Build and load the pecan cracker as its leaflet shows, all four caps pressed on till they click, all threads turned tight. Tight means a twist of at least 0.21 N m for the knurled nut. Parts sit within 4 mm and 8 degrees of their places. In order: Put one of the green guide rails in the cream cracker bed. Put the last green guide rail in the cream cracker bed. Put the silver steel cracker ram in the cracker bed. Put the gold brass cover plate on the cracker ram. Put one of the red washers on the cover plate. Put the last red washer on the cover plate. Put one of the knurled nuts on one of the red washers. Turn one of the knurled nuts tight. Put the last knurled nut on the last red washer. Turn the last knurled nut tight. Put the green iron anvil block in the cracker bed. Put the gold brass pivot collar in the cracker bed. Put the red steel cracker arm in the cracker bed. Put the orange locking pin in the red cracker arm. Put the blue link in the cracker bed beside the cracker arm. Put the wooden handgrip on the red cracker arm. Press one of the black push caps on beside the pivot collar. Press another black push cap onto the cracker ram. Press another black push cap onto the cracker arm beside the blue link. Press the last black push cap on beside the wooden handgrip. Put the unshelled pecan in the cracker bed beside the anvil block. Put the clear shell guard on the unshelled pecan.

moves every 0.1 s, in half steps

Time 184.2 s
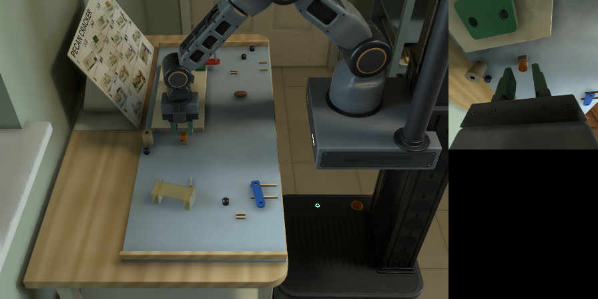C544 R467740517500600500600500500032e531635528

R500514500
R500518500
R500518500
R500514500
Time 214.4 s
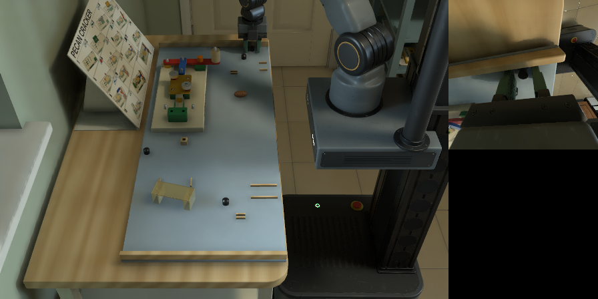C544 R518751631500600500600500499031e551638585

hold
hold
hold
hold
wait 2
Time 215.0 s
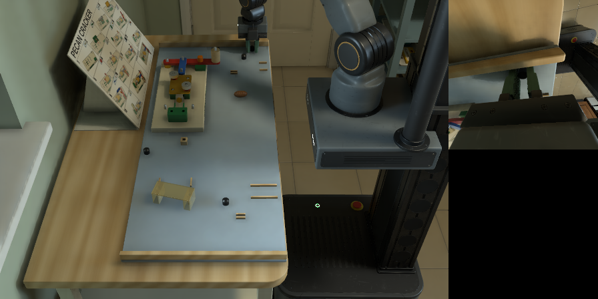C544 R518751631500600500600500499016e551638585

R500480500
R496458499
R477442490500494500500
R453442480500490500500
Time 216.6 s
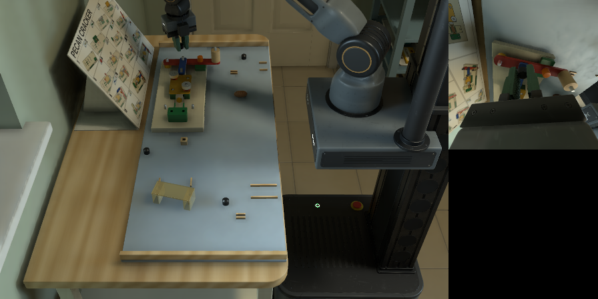C544 R459731606501600500590499543016e527649569

R441520475499488501500
R464528486501492501500
R484520493501496501500
hold
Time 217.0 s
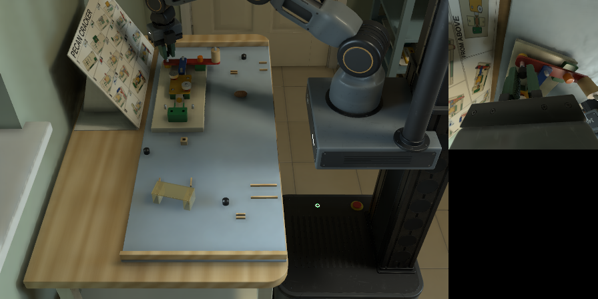C544 R450736602500600500587500549016e522657568

hold
hold
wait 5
R500506500
R499510501
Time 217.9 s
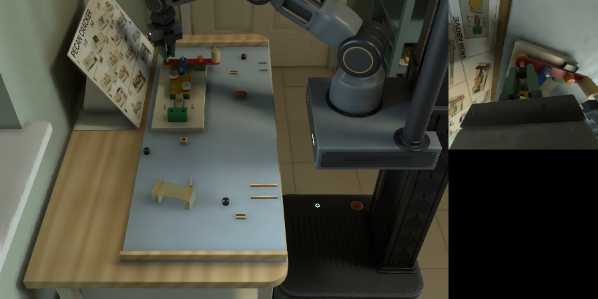C544 R450736602500600500587500549016e522658568

R499514501
R500514500
R500516500
R500518500
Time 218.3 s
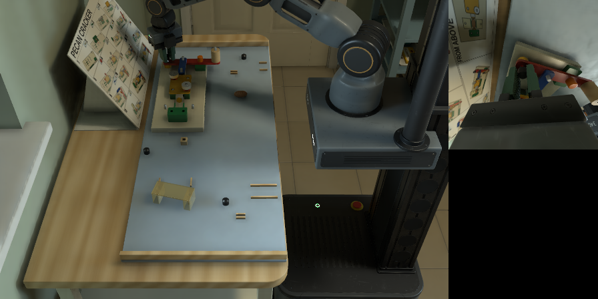C544 R450739602500600500587500549016e521659568

R500518500
R500512500
R500512500
hold
hold
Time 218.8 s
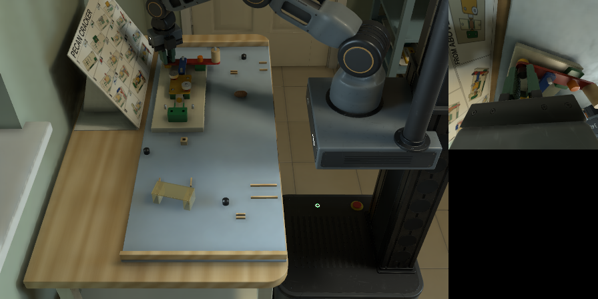C544 R450740602500600500587500549016e521660568

R500508500
R500502500
R500498500
R500494500
hold
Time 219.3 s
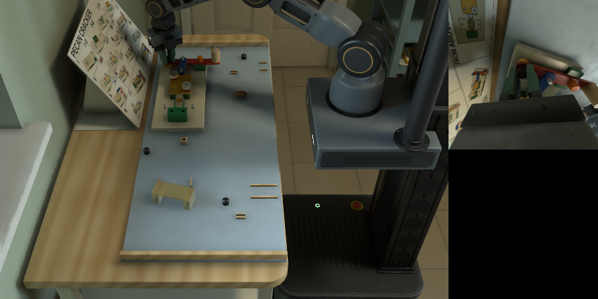C544 R450740602500600500587500549016e521660568

hold
hold
R500494500500500500510
R500494500500500500509
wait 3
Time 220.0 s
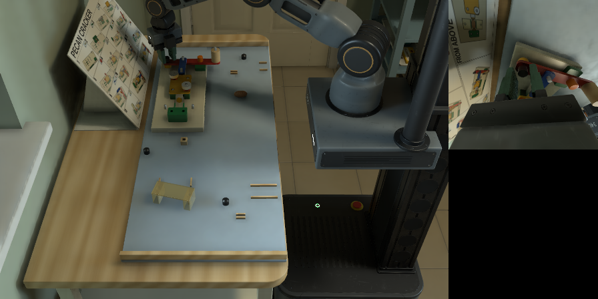C544 R450739602500600500587500549025e521659568

R501502499500500500500
hold
R500500500
hold
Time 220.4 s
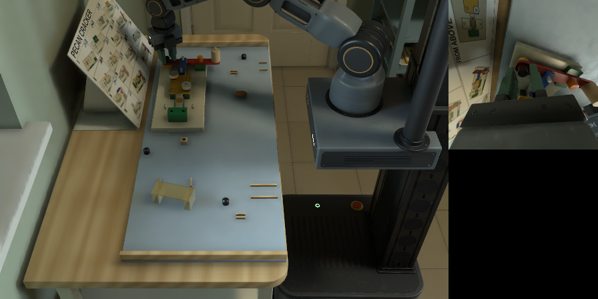C544 R450739602500600500587500549025e521659568

hold
hold
R500480500500500500506
R500458497
R499442480
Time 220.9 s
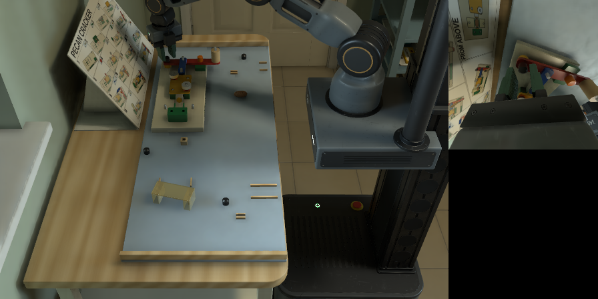C544 R450735602500600500587500549029e522657568

R497442459
R493460428
R492484405
R492504394
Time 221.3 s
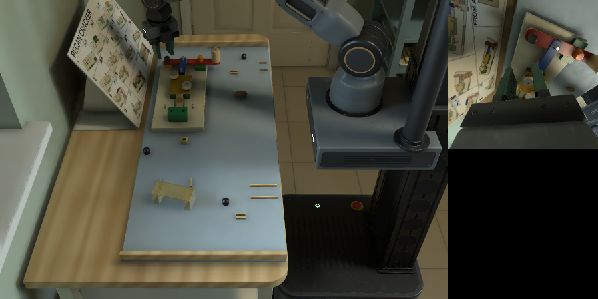C544 R448727588500600500587500549031e523649560

R493512393
R493514396
R493514396
R493514396
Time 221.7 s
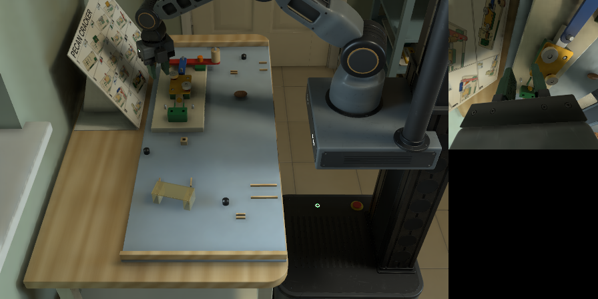C544 R447730566500600501587500549031e523646550

R492516394
R492516394
R492516394
R493514396
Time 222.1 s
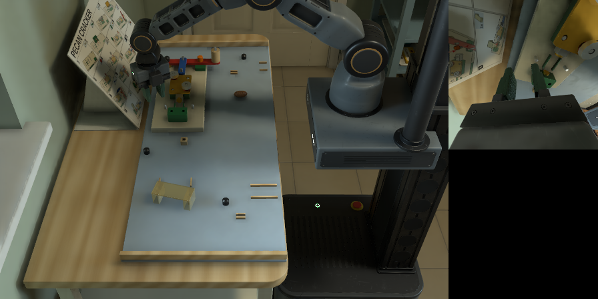C544 R445733544500600500587500549031e521647540

R492514397
R492516397
R492518397
R494522404
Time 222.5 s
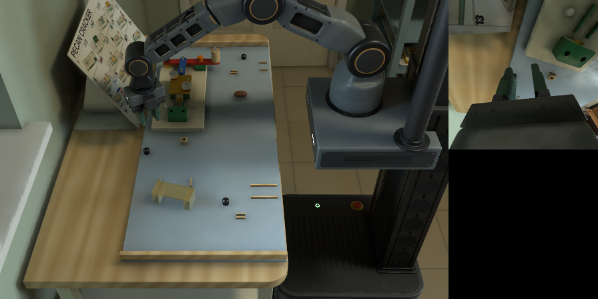C544 R443737522500600500587500549031e519650530

R494528415
R495534441
R497536465
R499522486
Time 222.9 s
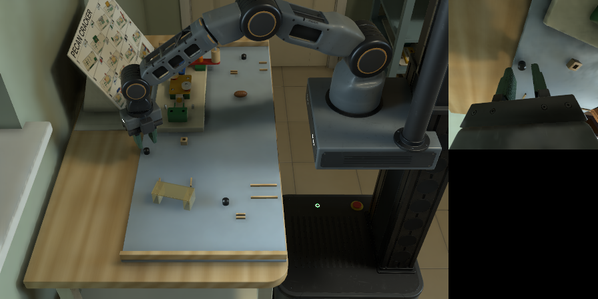C544 R442743509500600500587500549031e517656523

hold
R500500500
hold
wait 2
R500508500
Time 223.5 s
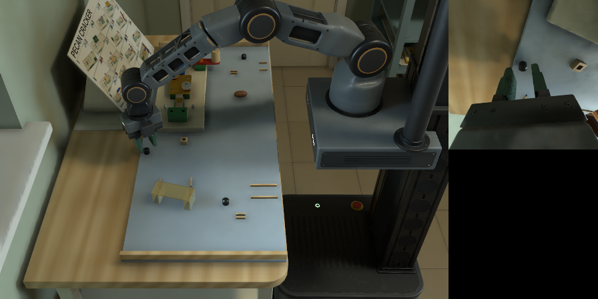C544 R442744508500600500587500549031e517657523

R499518499
R499526499
R500524500
R501522501
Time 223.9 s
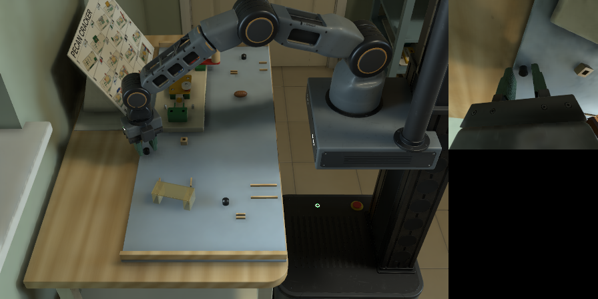C544 R442749508500600500587500549031e515660523

R500516500
R500508500
R500502500
R500500500500500500469
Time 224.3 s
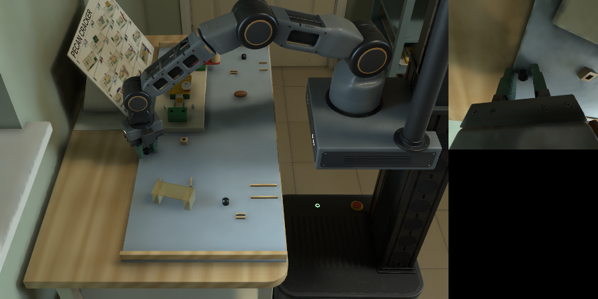C544 R442751508500600500587500549031e515661523

hold
hold
hold
hold
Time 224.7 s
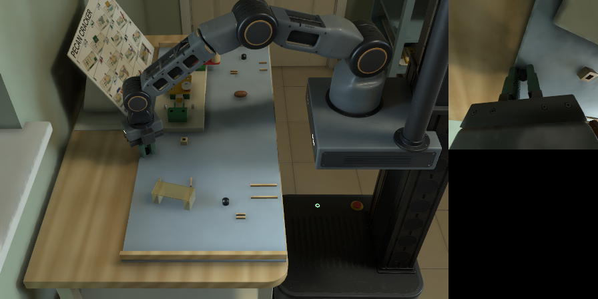C544 R442751508500600500587500549016e515661523

hold
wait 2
R501478501
R500456506500502500500
R505438527500510500500
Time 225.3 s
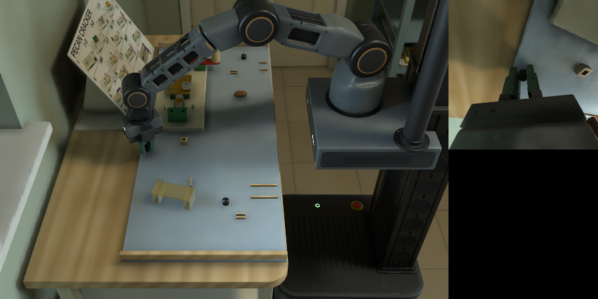C544 R442746508500600500587500549015e516658523

R512438552499520499500
R518450577499528499500
R523466593500534500500
R523478598501538499500
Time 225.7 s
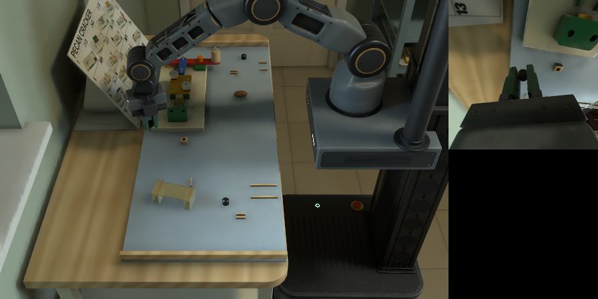C544 R446736523500600499595500532015e520648530

R523482598501538499500
R523484598501538499500
R523484598500538500500
R525484600500538500500
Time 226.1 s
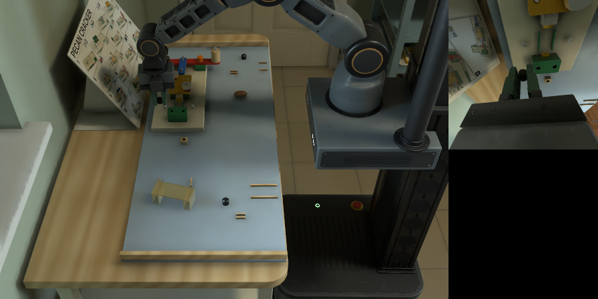C544 R451732543500600499600500504015e524642540

R525484600501538499500
R523482598501536499500
R523484598500536500500
R525484600501538501500
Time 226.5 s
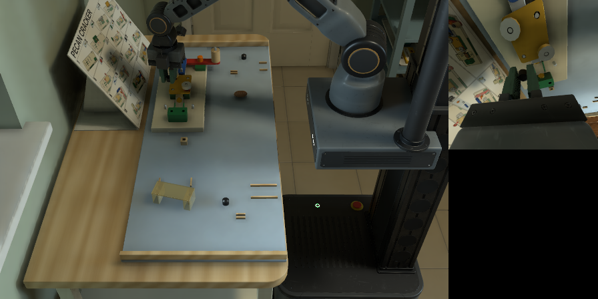C544 R456729564500600499597500477015e528638549

R525488597503538500500
R523502590501534499500
R518516580500530500500
R513532553500520500500
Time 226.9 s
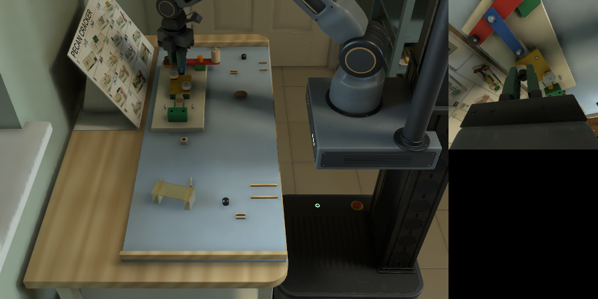C544 R461729583500600500588500453015e530639558

R507536528500510500500
R502526507
hold
R500500500
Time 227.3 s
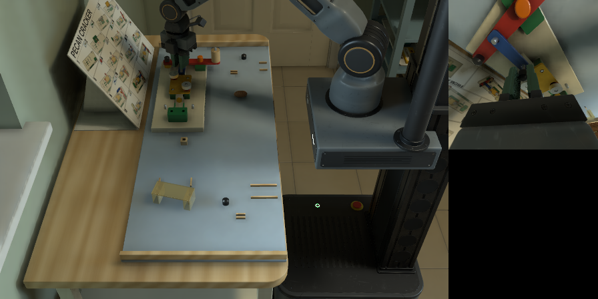C544 R462734587500600500586500449015e529641560

hold
R500500500500502500500
hold
hold
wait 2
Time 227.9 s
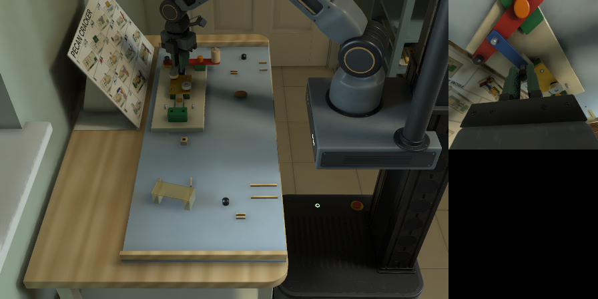C544 R462734587500600500586500449015e529641560

R500504500503500500500
R499510501
R499514499
R500514500
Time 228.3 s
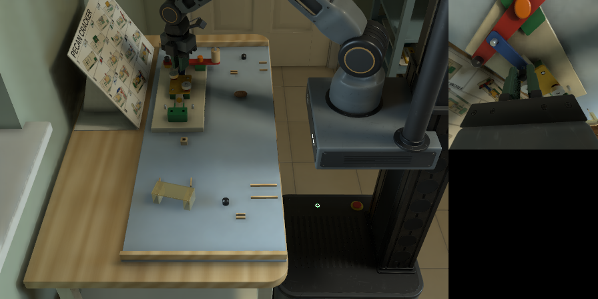C544 R462736587500600501586500449015e528642560

R500516500
R500520500
R500518500
R500512500
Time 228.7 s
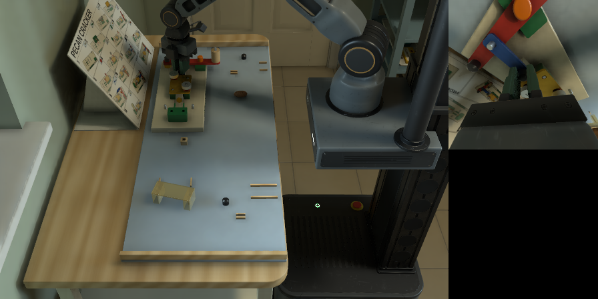C544 R462739587500600501586501449015e527643560

hold
hold
R500506500
R500502500
R500498500
